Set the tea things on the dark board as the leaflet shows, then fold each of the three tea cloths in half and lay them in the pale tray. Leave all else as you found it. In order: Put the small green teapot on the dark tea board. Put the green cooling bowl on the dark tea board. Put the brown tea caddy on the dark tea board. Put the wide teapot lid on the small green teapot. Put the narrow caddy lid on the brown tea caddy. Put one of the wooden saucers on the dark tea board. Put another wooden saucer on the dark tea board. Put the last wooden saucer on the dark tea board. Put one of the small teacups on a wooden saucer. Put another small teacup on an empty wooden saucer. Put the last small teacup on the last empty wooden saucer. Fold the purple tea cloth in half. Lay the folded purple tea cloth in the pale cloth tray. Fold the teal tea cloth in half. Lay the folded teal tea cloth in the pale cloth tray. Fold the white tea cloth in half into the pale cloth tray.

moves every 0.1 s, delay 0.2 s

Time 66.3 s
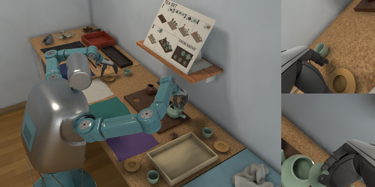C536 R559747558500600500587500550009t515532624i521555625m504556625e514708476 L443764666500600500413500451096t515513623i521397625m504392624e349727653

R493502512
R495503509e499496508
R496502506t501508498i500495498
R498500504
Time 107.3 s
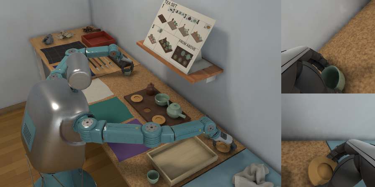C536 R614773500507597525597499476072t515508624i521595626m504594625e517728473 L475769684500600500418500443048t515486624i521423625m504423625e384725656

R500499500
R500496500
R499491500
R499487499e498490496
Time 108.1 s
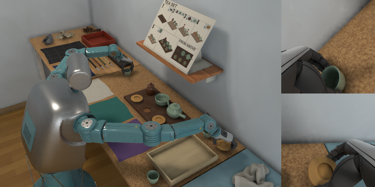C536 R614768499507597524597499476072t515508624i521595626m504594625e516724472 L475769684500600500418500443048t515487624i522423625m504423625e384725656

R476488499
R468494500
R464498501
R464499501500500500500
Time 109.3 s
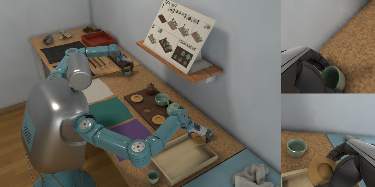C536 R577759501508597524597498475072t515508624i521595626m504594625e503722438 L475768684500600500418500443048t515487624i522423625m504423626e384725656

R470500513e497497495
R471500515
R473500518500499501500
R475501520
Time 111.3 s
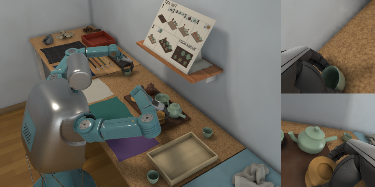C536 R528761551507597524598498479072t515508624i521595626m504594625e514710473 L475769684500600500418500443048t515487624i521424625m505424625e384725656

R484502526500499500500
R486503523
R488506520
R490506518
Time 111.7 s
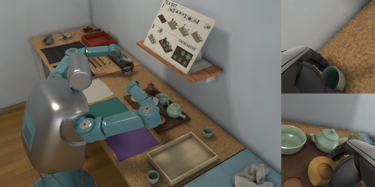C536 R520762563507597525598498480072t515508624i521595626m504594625e514708487 L475768684500600500418500443048t515487624i521424625m505424625e384725656

R492506516
R494506513
R496505510
R496505508
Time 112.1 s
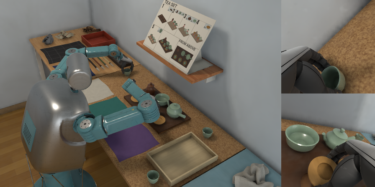C536 R516764570507597525598498481072t515508624i521595626m504594625e513710496 L475769684500600500418500443048t515487624i521424625m505424625e384725656

R497503506
R498502503
hold
R500500500
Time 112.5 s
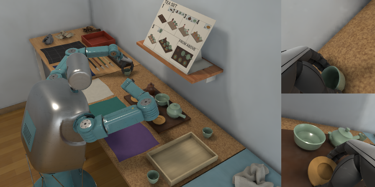C536 R514766574506597525598498481072t515508624i521595626m504594625e512711500 L475769684500600500418500443048t515487624i521424625m505424625e384725656

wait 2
R500500500
R499501500
R497502501
R496502501e498497504
R496502501
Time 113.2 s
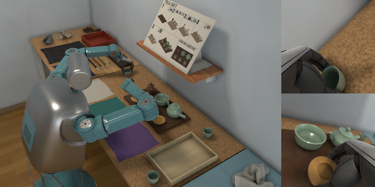C536 R513766575506597525598498481072t515508624i521595626m504594625e512711501 L475768684500600500418500443048t515487624i521424625m505424625e384725656

R496503501
R497504500
R498505500
R500505500
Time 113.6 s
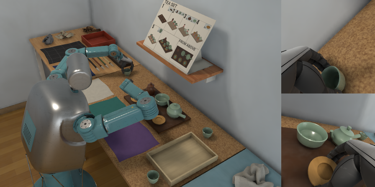C536 R512768575507597525598498481072t515508624i521595626m504594625e512710502 L475768684500600500418500443048t515487624i521424625m505424625e384725656

R500505500
R500504500
R500503500
R500503500
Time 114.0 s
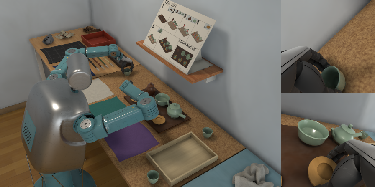C536 R511770575506597525598498481072t515508624i521595626m504594625e512712502 L475768684500600500418500443048t515487624i521424625m505424625e384725656

hold
R500500500
hold
hold
hold
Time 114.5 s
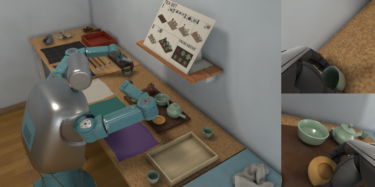C536 R511770575507597525598498481072t515508624i521595626m504594625e512712502 L475769684500600500418500443048t515487624i521424625m505424625e384725656

Rt499512499i499493501
Lt501487498m500505498
Rt500509500i500495501m500496500
Rt500503500i500498500m500499500
Rt501499500i501500500m500501500
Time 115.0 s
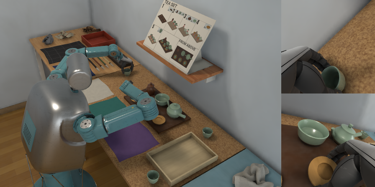C536 R511770575507597525598498481072t515508624i521595626m504594625e512712502 L475768684500600500418500443048t515487624i521424625m505424625e384725656

Rt501499500i500501500
Rt501498500i500502500m500502500
Rt500498500i500503500m500503500
Rt500493500i500505500m500506500
Rt500485499i500510497m500513499
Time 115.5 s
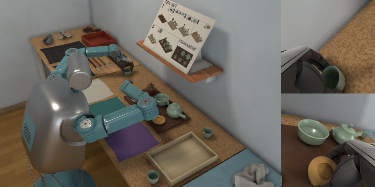C536 R511770575507597525598498481076t515506624i521597626m504596625e512712502 L475769684500600500418500443048t515487624i521424625m504424625e384725656

Rt500484499i500510496m500516497
Ri500505498m500509499
Ri500503499m500500501
Ri500501500m500495502
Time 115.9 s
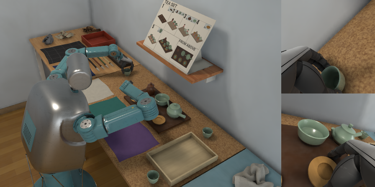C536 R512770575507597525598498481096t515490624i521605624m504611624e512712502 L475769684500600500418500443048t515487624i521424625m504424625e384725656

Ri500499500m500495501
Ri500499500
hold
hold
R500497500
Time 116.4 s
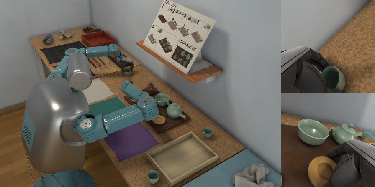C536 R511770575506597525598498481096t515488623i521605624m504607625e512712502 L475769684500600500418500443048t515487624i521424625m504424625e384725656

R500492499
R500484497
R500479495t500501500m500499500
R505479488499498500500t500503501
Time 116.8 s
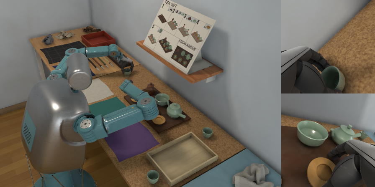C536 R512768575507597525598498481096t515488623i521606624m504606625e512711502 L475769684500600500418500443048t515487624i521424625m504424625e384725656

R512483479498496500500t500507502i500498501m500498501
R518489471497495501500t500501500m500498500 L500498500
R522495467496494501500i500500501m500498500e504499459 L500495499
R523497465496493500500i500499501e502500455 L500489499
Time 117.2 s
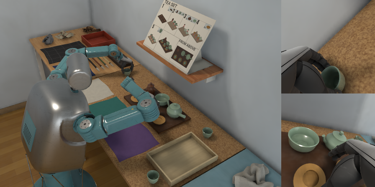C536 R514760570506597524599498483096t515491624i521605624m504605625e513708495 L475769684500600500418500443048t515487624i521424625m504424625e384725656

R523497464496493500500t500500501i500498501m500498500e500503455 L501485499
R523497464497494500500e498506455 L501480497
R524498465497494501500t500503501i500498501m500498500e496508456 L502480493500501500500
R524498465496493501500e493507459 L502484485500502500500
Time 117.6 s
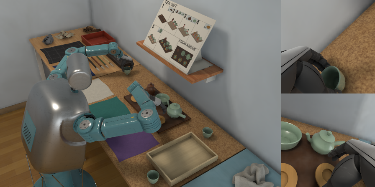C536 R524758553503598519600498494096t515490624i521603625m504603625e514708477 L475764684500600500418500443048t515487624i521424625m504424625e384723656

R524497465496493500500t500502500m500498500 L503490476500503500500
R523497465496494500500t500501500i500501500m500499500 L503495471500504500500
R524498466496494500500t500506501i500498500m500497500 L504499468500505500500
R526497469496493500500t499500500i500499500m500499500 L504499468500505500500
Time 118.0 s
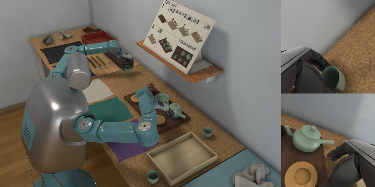C536 R534757538501599514600499504093t516494625i521601626m504601625e511711459 L476758676500600500416500446048t515487624i521424625m504424625e384720655

R527497471497493500500t500504501i500499500m500498500 L503499467500505500500
R529499476497493500500t500499499i500505499 L503499467500505501500
R532500480497493500500t500500499i500503498 L504500467499505501500
R534500485497492500500m500499500 L504499467499505500500
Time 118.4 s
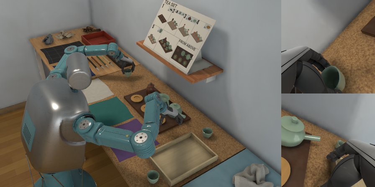C536 R545756525499600509599500514086t515496625i521596627m504599625e507716447 L478758663500600501412500452048t515487624i521424625m504424625e384720655

R536501488497492499500m500499500 L504499467500505500500
R539501493498492499500e504498507 L504499467500505500500e507493498
R541501496498492499500t500501500m500499500e506496512 L504499467499505500500
R542501498498492499500t500503501i501508498 L503499468499505500500
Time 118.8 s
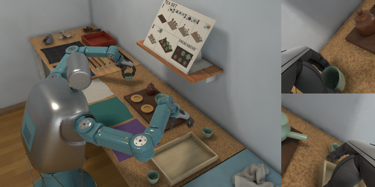C536 R560757519498600505597500525086t515496624i520595627m504598625e506718444 L480757649500600501409500459048t515487624i521424625m504424625e386720655

R542501499498492498500t500507501i501505499m500498500 L504499468500505500500
R540502500498493498500t500501500i500503498m500499500 L506500468500505500500
R538503502498494499500i500499499 L507500468500505500500
R533503505499496499500i500497499 L508500469499505500500
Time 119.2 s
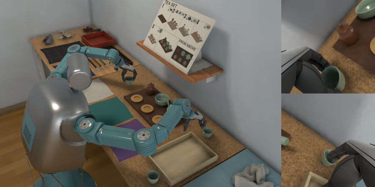C536 R578757519499600502593500536084t515500625i521600626m504596625e509717451 L481757635500600501406500466048t515487624i521424625m504424625e390717654

R529504507500498499500t500498500 L509500469499506500500
R524504507500499499500i500498500 L511501469500505500500
R521504508 L513501470500505500500e521495491
R517503507 L514501472500505500500e521494490
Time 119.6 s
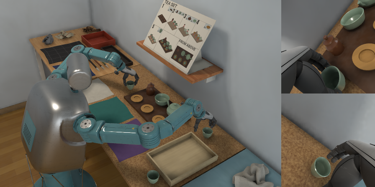C536 R591759521499600500591500541084t515498624i521597625m504596625e514718462 L485757622500600500404500473048t515487624i521424625m504424625e397717652

R513502506 L514500474500505500500
R508501504 L512501476500504500500
R505501503 L511501479500503500500
L509501482500503499500
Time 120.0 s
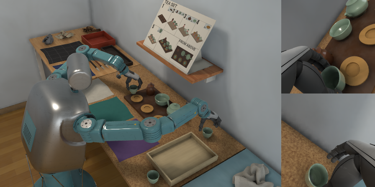C536 R598760523500600500591500541084t515497625i521596625m504596625e516719472 L491757610499600500402499480048t515487624i521424625m504424625e406715648

L508501484
L506501488
L505502491500501500500
L504502494
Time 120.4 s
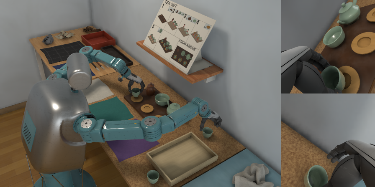C536 R598760524500600500591500541084t515497625i521596625m504596625e516720475 L495758603500600501401500483048t515487624i521424625m504424625e412715645

L502501497
L501501499
hold
hold
